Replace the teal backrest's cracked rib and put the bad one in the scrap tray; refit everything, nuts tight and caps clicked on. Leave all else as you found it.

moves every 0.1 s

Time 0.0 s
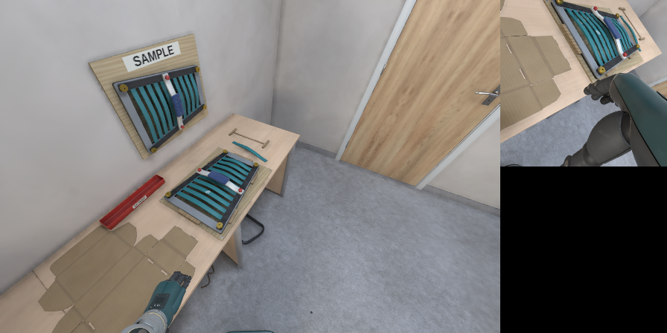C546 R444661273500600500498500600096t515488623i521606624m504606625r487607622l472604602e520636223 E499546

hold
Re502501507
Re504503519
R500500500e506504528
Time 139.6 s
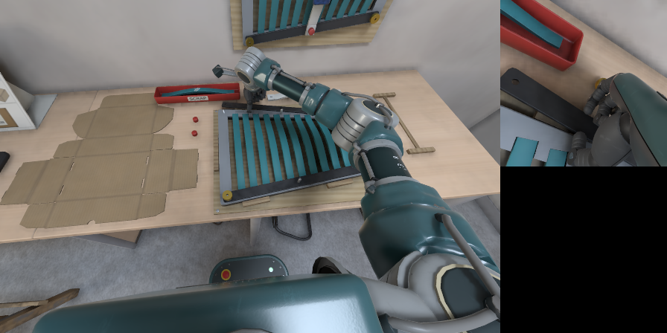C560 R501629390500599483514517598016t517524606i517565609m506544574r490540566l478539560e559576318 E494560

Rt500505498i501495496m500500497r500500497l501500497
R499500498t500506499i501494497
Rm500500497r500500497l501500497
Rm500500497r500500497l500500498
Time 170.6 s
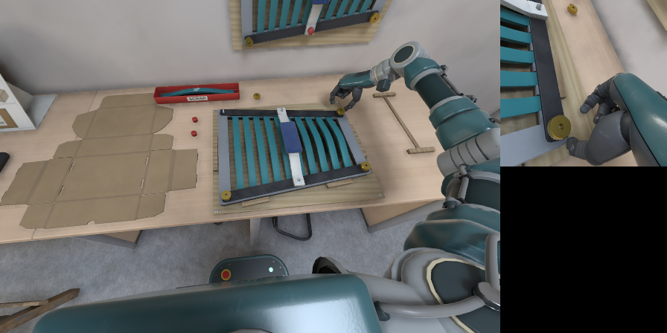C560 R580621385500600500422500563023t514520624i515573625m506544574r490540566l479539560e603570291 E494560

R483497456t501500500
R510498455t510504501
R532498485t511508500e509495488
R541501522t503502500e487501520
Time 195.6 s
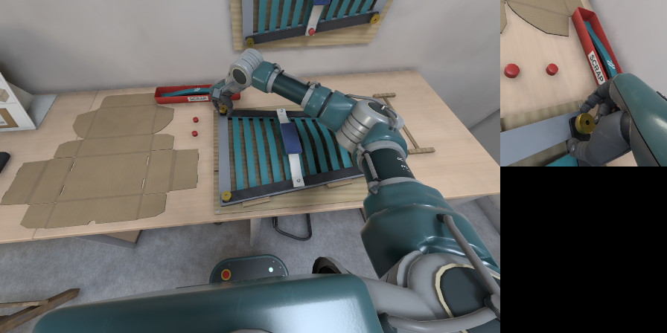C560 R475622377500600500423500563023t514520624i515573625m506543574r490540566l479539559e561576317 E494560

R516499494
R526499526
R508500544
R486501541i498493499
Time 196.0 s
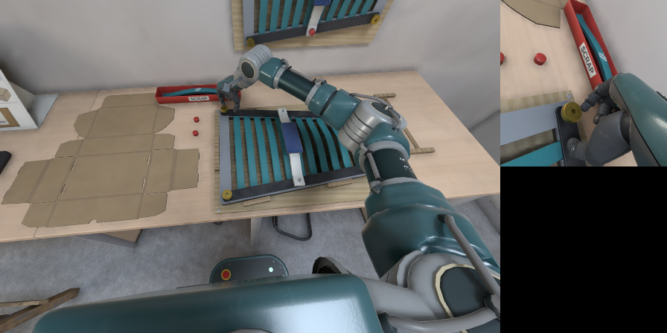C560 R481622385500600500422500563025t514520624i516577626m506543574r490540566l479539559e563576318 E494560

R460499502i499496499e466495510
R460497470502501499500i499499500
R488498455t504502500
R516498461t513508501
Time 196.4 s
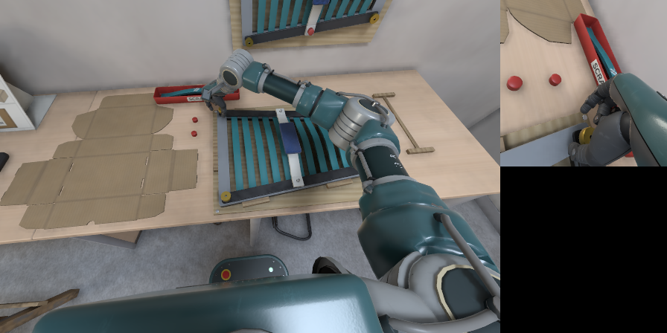C560 R471622377500600501423500563026t513518624i515574625m506543574r490540566l479539559e557576319 E494560

R539500497t505505500
R538500529
R510500544499500500500t499500500
R485501540i499491499
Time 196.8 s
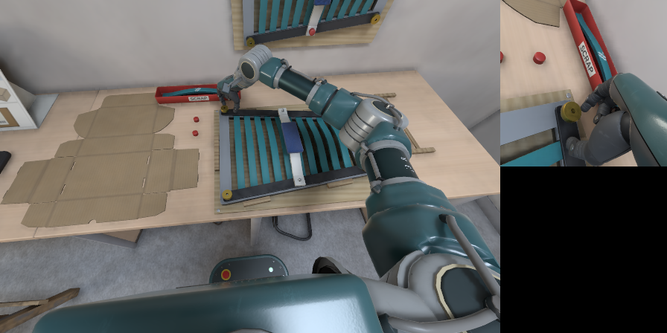C560 R482622385500600501423500563024t516521624i515576626m506543574r490540566l479539559e563576318 E494560

R459499502i500496499
R460498469i500499500e487499503
R488498455
R516498461t512508500
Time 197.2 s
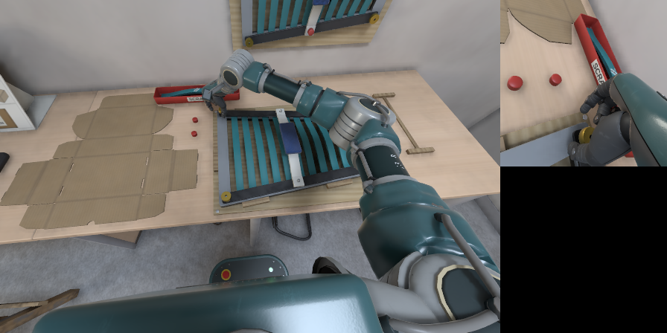C560 R471622377500600501422500563025t514518624i515574625m506543574r490540566l479539559e557575319 E494560

R539500497t505505500
R537500529t501501500
R510500544t499500500
R484501540i498492499
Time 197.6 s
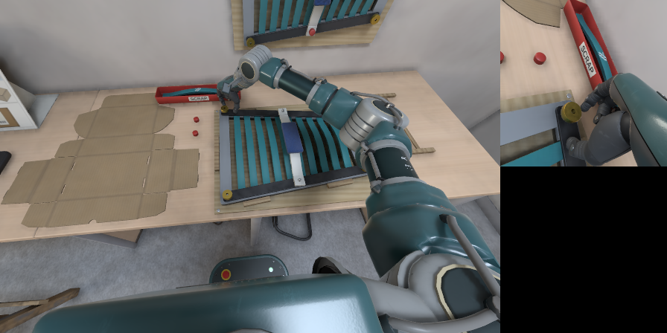C560 R480622386500600500423500563023t515521624i515575626m506543574r490540566l479539559e562575318 E494560

R460499502i499496499
R460498470
R488498455e518502495
R516498461t513507501
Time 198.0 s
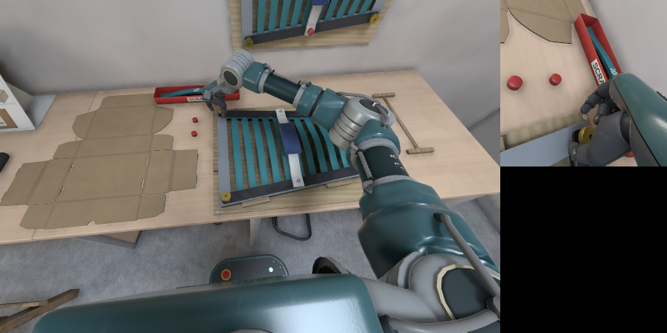C560 R471622377500600501422500563025t513518624i515573625m506543574r490540566l479539559e557576319 E494560

R538500496
R537501529t501501500
R510500545t499500500
R485500540i498493500
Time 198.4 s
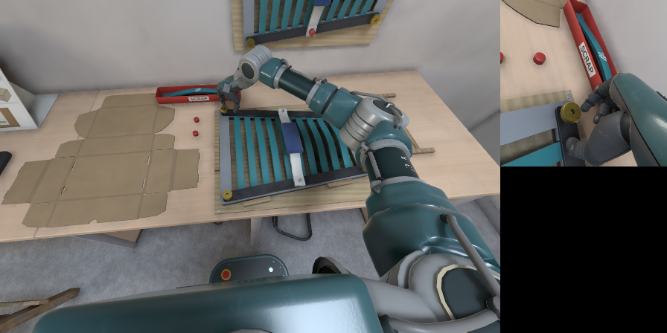C560 R480623387500600500423500563023t516521624i515574625m506543574r490540566l479539559e562575318 E494560

R460499502i500496500
R460498469i500499500
R488498455e517503496
R516498461t512508500e537502490
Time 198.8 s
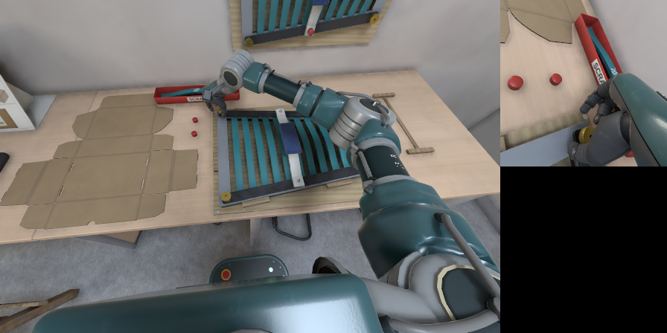C560 R470622378500600500422500563027t512516625i515573625m506543574r490540566l479539559e557575319 E494560

R538500497e533499491
R537501529t501501500e512497497
R510501544t499500500e480495508
R485500540i498492499e461494512
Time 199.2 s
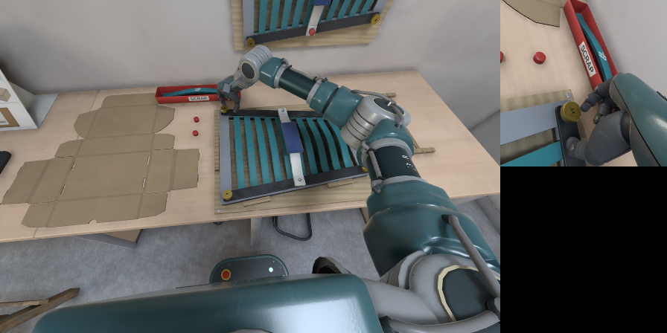C560 R480623387500600500423500563023t516521624i515575625m506543574r490540566l479539559e563574318 E494560

R459499502i499496500
R460497470
R488499454
R516499460t513507501
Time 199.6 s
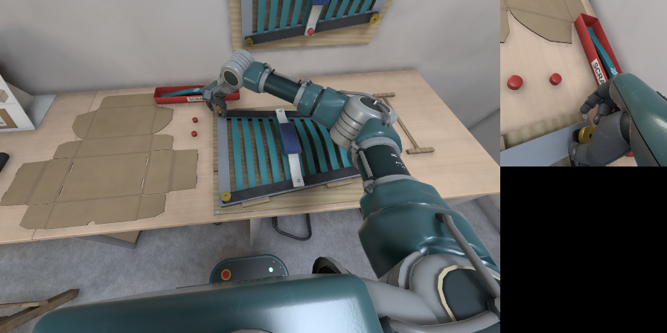C560 R471622376500600500422500563025t513519624i515573626m506543574r490540566l479539559e558575319 E494560

R538500497
R537500529t501501500
R510500544t499500500e481493508
R485500540e461491513
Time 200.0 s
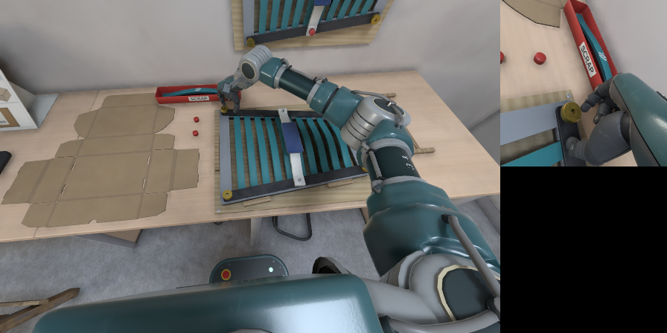C560 R480623386500600500423500563023t516521624i515575626m506543574r490540566l479539559e563574318 E494560

R459499502
R459498473
R487498472
R512499487t512508501
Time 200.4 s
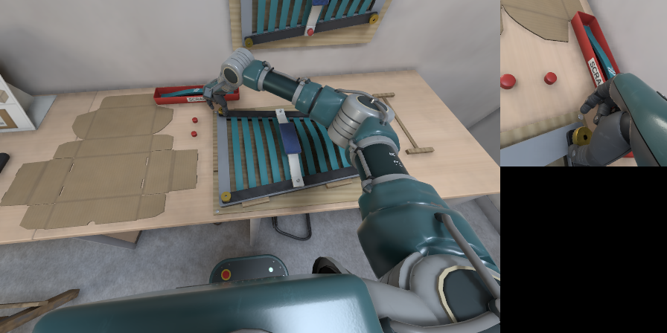C560 R470623381500600500422500563030t510514625i515573626m506543574r490540566l479539559e556574320 E494560

R520499501t508509500
Rt502503500
Rt499500500
Rt498499500
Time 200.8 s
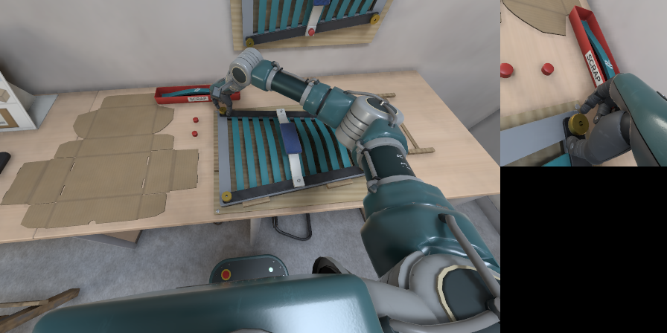C560 R475622381500600500423500563022t516522625i515573626m506543574r490540566l479539559e560574319 E494560

R499499497
R499500482
R502500472
R515500493e515499496
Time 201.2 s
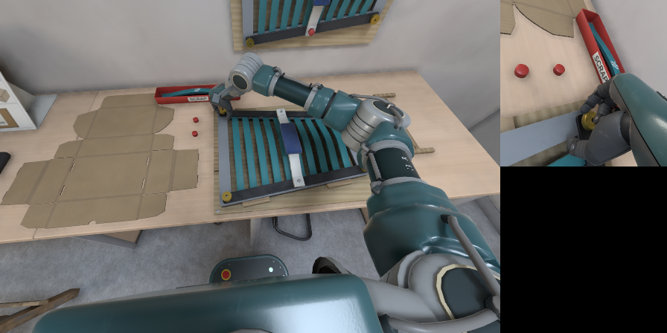C560 R475622376500600500423500563023t515521625i515574626m506543574r490540566l479539559e564575317 E494560

R525499526i500499500e504494501
R509500544e480493508
R485501539
R459499502i500496499
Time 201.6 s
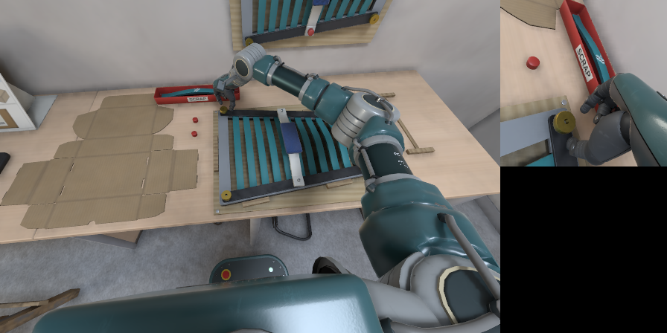C560 R475623388500600500423500563023t515521625i515574626m506543574r490540566l479539559e557573319 E494560

R460498469i500499500
R487498455
R516498460t514509500
R538499497e533498492
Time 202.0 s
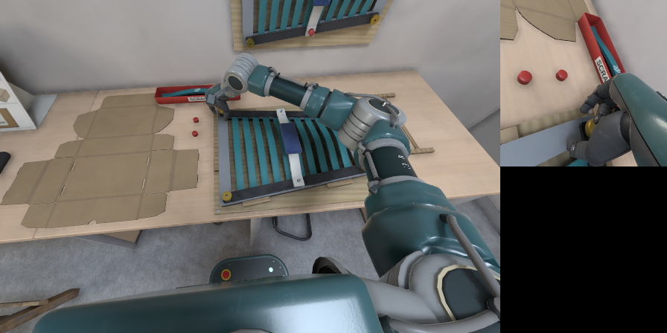C560 R473622375500600501422500563024t515520625i515574626m506543574r490540566l479539559e562575318 E494560

R538500529t501501500
R509500544t499499500
R484501540
R459499502i499496499
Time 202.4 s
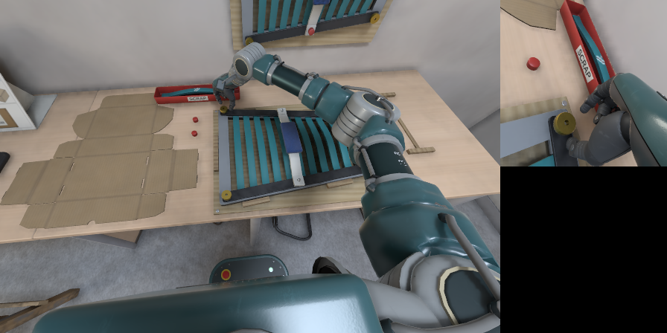C560 R477622388500600500423500563023t516521624i515574626m506543574r490540566l479539559e558573320 E494560

R461498470
R488498455e518502495
R515498461t513510501
R538500497t505506500
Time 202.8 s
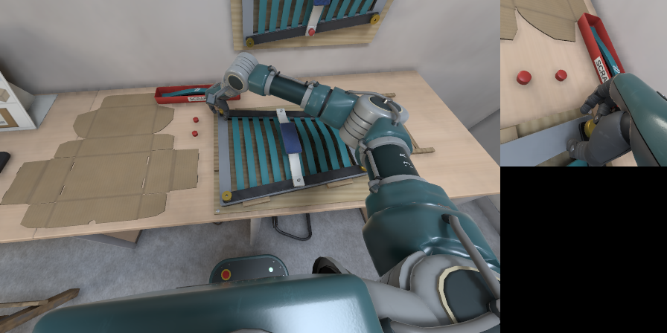C560 R475622375500600501423499563023t516521624i515573625m506543574r490540566l479539559e562573319 E494560

R537501529t500501500
R510500544
R484500539i499493499
R460499502i500497500
